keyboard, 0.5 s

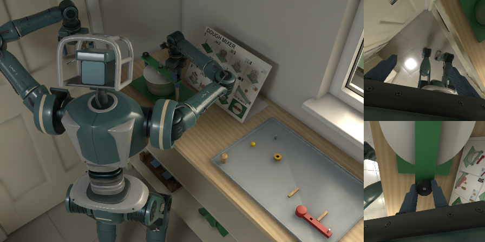R -32 1219 1437, 1 100 0, 54 0 84, 29. L -436 1026 1360, 0 100 0, 98 0 -17, 110. Base. Camera 2203, -1 73 69, 100 1 0

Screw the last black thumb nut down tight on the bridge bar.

R> e56 j1 x29
